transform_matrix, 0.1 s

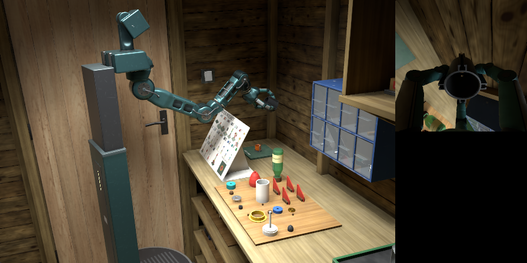R 753 -128 1111, 76 -37 -53, 9 -76 65, 57, tips 0 -35 152, 34 19 152, -32 19 152. Base. Camera -531 -1582 1627, 47 82 -32, 86 -51 -5
matrix: 0.639 0.086 0.765 0.753 0.540 -0.758 -0.366 -0.128 0.548 0.647 -0.530 1.111; gripper: 0.057; thumb: 0.000 -0.035 0.152; index: 0.034 0.019 0.152; middle: -0.032 0.019 0.152
base: 0.000 0.000 0.000

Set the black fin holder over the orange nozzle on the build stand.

matrix: 0.637 0.084 0.767 0.751 0.540 -0.758 -0.365 -0.129 0.551 0.647 -0.528 1.113; gripper: 0.043; thumb: 0.000 -0.019 0.147; index: 0.012 0.007 0.144; middle: -0.010 0.010 0.145
base: 0.034 0.001 0.056
